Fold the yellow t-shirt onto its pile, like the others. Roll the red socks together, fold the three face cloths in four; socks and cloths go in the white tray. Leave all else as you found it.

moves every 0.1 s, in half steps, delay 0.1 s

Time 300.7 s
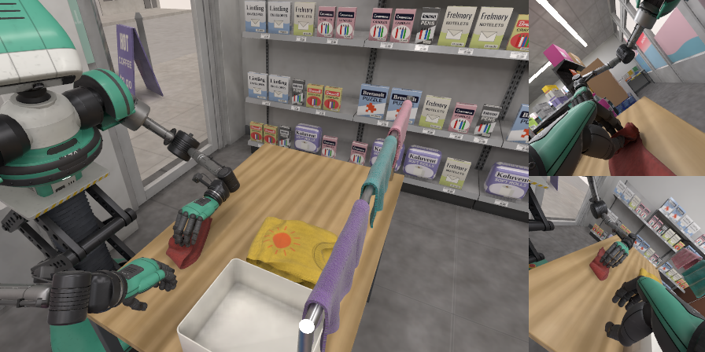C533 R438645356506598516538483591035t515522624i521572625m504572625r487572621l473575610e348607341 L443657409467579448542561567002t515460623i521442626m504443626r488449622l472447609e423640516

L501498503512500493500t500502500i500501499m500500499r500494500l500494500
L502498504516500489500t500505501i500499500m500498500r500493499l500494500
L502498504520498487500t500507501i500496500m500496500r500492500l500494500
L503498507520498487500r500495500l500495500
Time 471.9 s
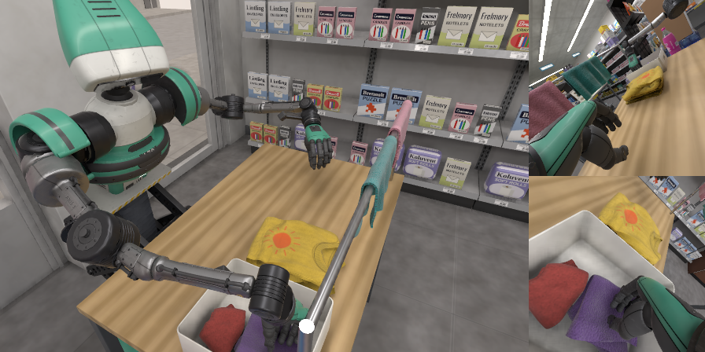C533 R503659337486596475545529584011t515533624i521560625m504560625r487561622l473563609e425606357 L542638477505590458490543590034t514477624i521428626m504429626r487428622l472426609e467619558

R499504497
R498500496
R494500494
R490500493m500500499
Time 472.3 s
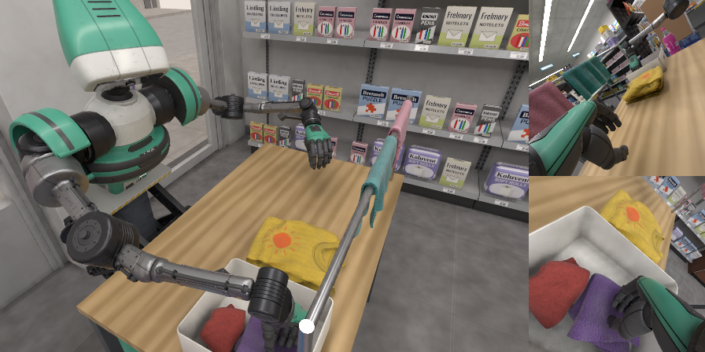C533 R503660337486596474545529584012t515533624i521561625m504561626r487561622l473563609e424606357 L542638477505590458490543590034t514477624i521428626m504429626r487428622l472426609e467619558

R488502490
R488502490
R487500491i500499500
R488500492t500502500r500495500l500495500
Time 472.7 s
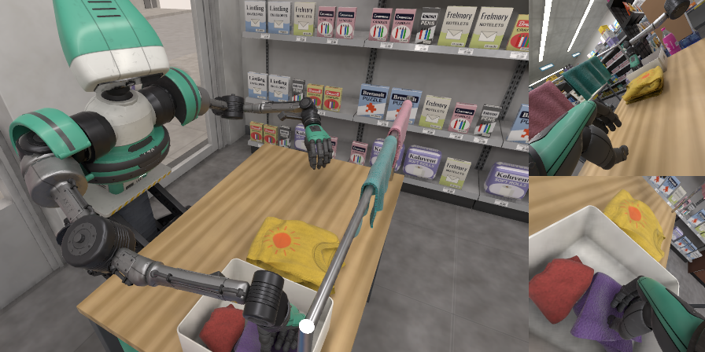C533 R501660335486596474545529584012t515533624i521561625m504561625r487561622l473563609e423607355 L542638477505590458490543590034t514477624i521428626m504429626r487428622l472426609e467619558

R489500491t501506498i500496499m500499500
R491500492t501510497i500495498m500498499r500495500
R492500495t501507498l500498500
R495500497t500503500m500499500
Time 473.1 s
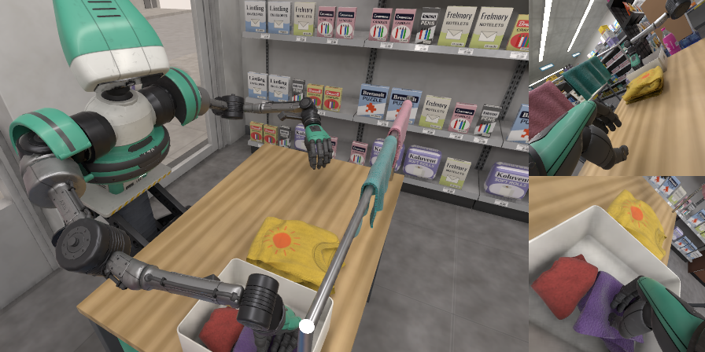C533 R499660334486596474545529584005t516539622i521558625m504560625r487557622l473559609e421608354 L542638477505590458489543590034t514477624i521428626m504429626r487428622l472426609e467619558

R497500498
Rt500499501i500500501
Rt500498501m500499500r500499500l500499500
Rt500496501i500501501l500498500
Rr500498500
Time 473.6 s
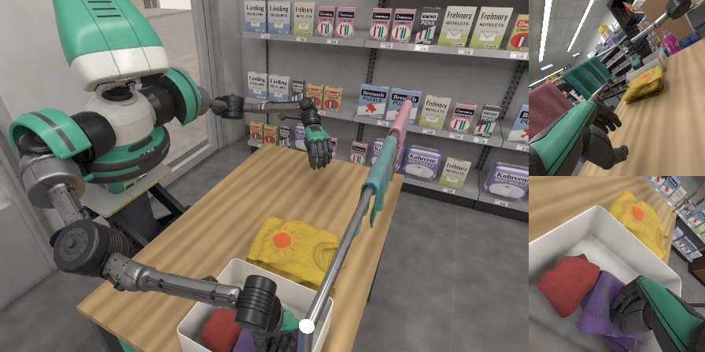C533 R498660333486596474545529584001t516542622i521556624m504559625r487555622l473557609e420608353 L542638477505590458490543590034t514477624i521428626m504429626r487428622l472426609e467619558

Rt500496501
Rm500500501
Rt500497501
R500502500
R497504501
R497506501l499499500
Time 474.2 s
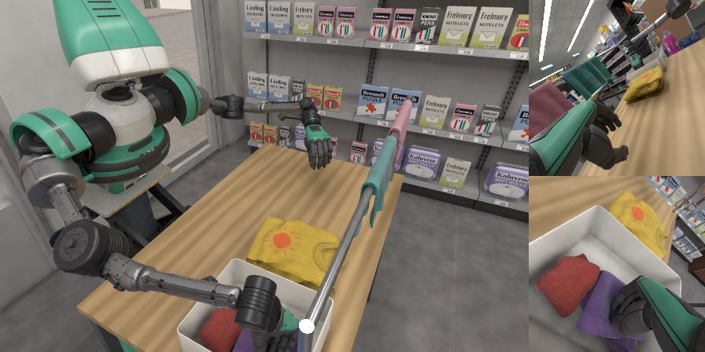C533 R498660333486596474545529584004t515539623i521556625m504558625r487553622l473556609e420608353 L542638477505590458490543590034t514477624i521428626m504429626r487428622l472426609e467619558

R497506498t500498501
R497504498
R494504498
R493504500r500499500
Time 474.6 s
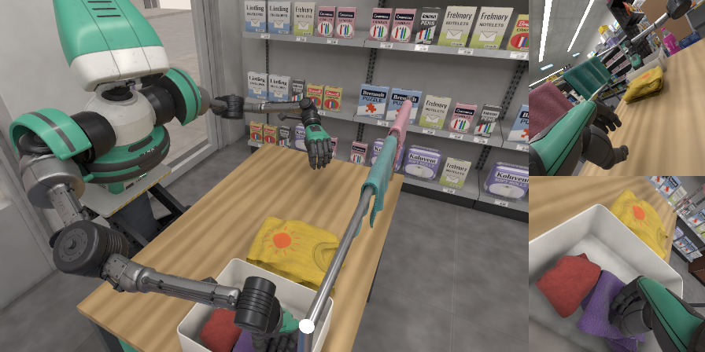C533 R498661333487596474545529584004t515538624i521556624m504558625r487553622l472555609e419609353 L542638477505590458490543590034t514477624i521428626m504429626r487428622l472426609e467619558

R491502499i500501501e489498491
R491502499
R489502498499500502500
R488504500m500499500l500499500
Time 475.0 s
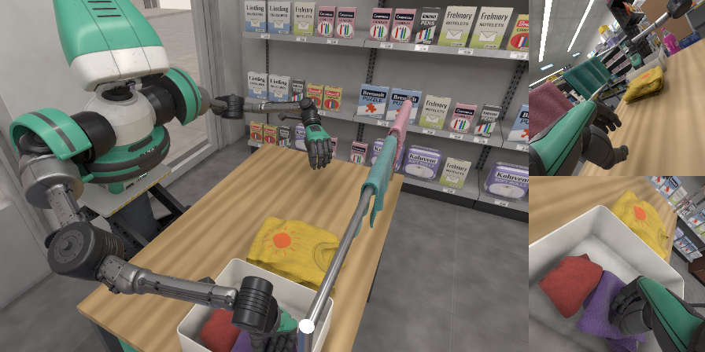C533 R497661333487596474545529584004t515538624i521556625m504558625r487552622l472555609e418609352 L542638477505590458489543590034t514477624i521428626m504429626r487428622l472426609e467619558

R486502500
R486502500
R487502499t500499500r500499500
R488502500499500502500
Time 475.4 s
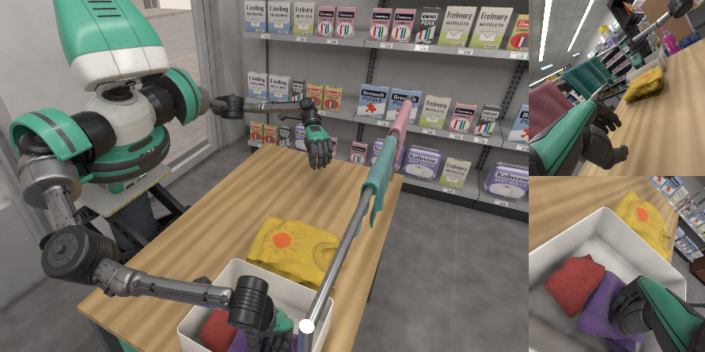C533 R495661334486595474545530584003t515538624i521556625m504557625r487552622l472554609e415610350 L542638477505590458489543590034t514477624i521428626m504429626r487428622l472426609e467619558

R490502501
R490504501
R490502501
Ri500501500
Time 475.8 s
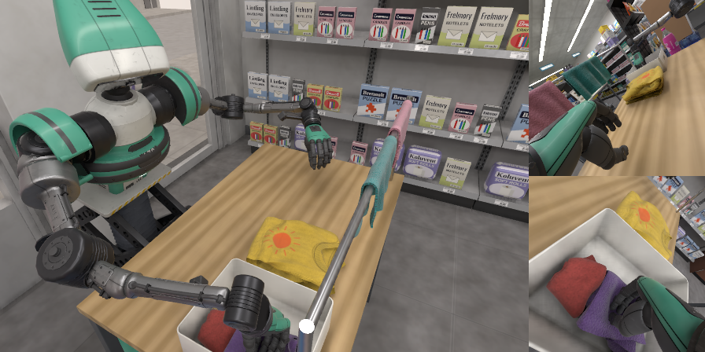C533 R493661334486595473545530584003t515538624i521556625m504557625r487551622l472554609e414610349 L542638477505590458490543590034t514477624i521428626m504429626r487428622l472426609e467619558

hold
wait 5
R496500500r500501500
R497496501t500498501i500502501m500501501r500503500l500503500
R497488501t500495501i500504501m500503501r500508500l500506500
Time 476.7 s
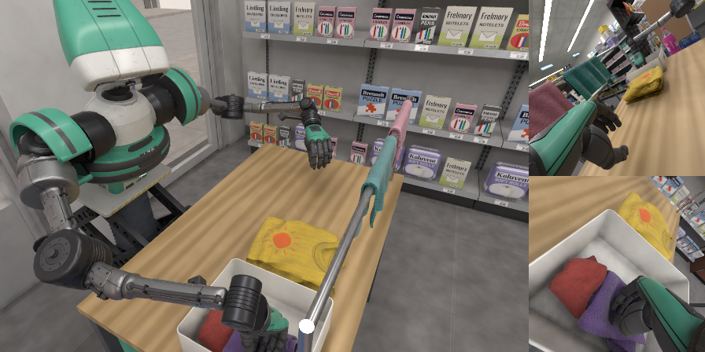C533 R492661334486595473545530584003t515538624i521556625m504557625r487551622l472554609e413611349 L542638477505590458489543590034t514477624i521428626m504429626r487428622l472426609e467619558

R498482499m500503500r500508500l501506500
R500478500501500498500t500494500i501505500m500505499r500508500l501506500
R499476502t501497500i501503500m500502500r500503500l500504500
R501474503504500498500t501496500i501505500m500504500r500504500l499506500
